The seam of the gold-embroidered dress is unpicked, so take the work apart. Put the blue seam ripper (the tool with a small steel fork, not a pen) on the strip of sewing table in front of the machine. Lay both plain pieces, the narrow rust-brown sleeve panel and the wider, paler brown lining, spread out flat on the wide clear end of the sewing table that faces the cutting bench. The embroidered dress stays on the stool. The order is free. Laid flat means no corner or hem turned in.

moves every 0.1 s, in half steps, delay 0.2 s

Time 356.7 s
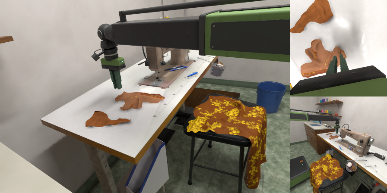C528 R458591450498600501415498553012e477524432

hold
R500502500
R500510500e502512498
R500526500e502528498
R500546500e502542498
R500558500e502552498
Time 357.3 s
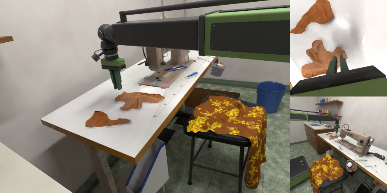C528 R458592449498600501415498553012e477525431

R500562500e502558498
R500554500e502554498
R500538500e502538498
hold
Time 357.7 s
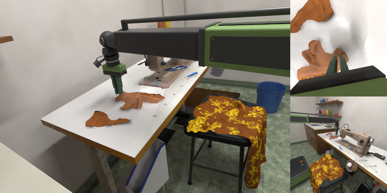C528 R458599449498600501415498553012e477532431

hold
hold
hold
hold
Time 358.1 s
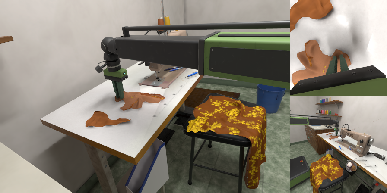C528 R458604449498600501415498553012e477537431

R500502500
R500504500
R500506500
R500508500
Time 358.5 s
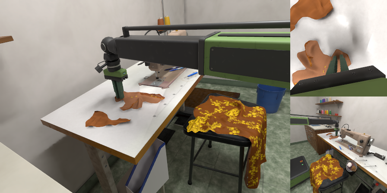C528 R458604449498600501415498553012e477537431

R500510500
R500512500
R500510500
R498500500e500500500
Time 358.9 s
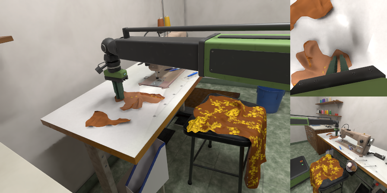C528 R458606449498600501415498553012e477539431

hold
hold
R500500500
hold
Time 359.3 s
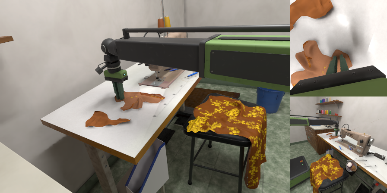C528 R458606449499600501415498553012e477539431

R498500500500500500513
R495500503
R489500506500500500519
R486500509
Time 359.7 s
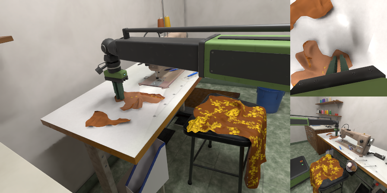C528 R458606449498600501415498553019e477539431

R484500509
R487500509
hold
hold
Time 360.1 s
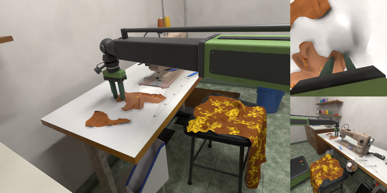C528 R456606450499600501415499553038e475539433

hold
hold
R498492500e502492498
R498476500e502474498
R500456500e502458498
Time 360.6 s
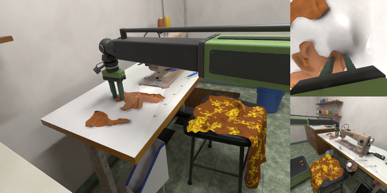C528 R455606451499600501415499553038e474539433

R500444498e504448497
R500444500e502444500
R500456500e502456500
hold
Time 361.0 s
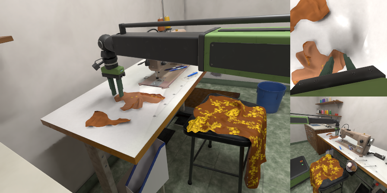C528 R455599451498600501415498553038e475531433

hold
hold
hold
R500494500
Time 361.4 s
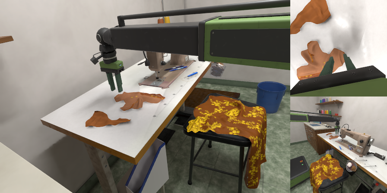C528 R455595451498600501415498553038e475528433

R500484500e502484500
R500466500e502468500
R500450500e502454500
R500434500e502444500
R500430500e502442500
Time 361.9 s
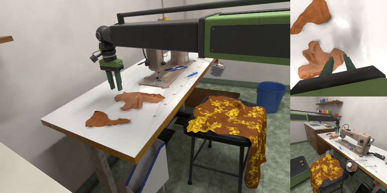C528 R455590451498600501415498553038e475523433

R500430500e502442500
R500430500e502442500
R500430500e502444500
R500428500e502444500
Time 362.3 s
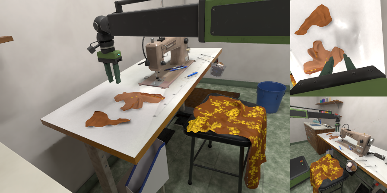C528 R455580451498600501415498553038e475513433

R500430500e502444500
R500430500e500444500
R500436500e500444500
R500448500e500448500
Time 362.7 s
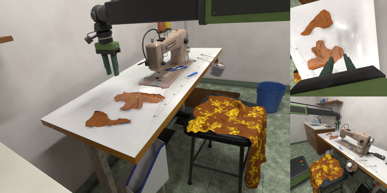C528 R455570451498600501415498553038e475503433

hold
hold
hold
hold
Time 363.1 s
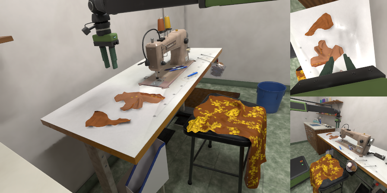C528 R455564451498600501415498553038e475497433

hold
hold
hold
hold
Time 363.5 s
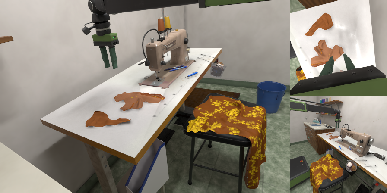C528 R455564451498600501415498553038e475497433

hold
hold
hold
hold
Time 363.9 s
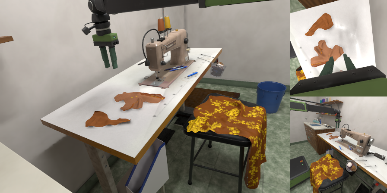C528 R455564451498600501415498553038e475497433

done
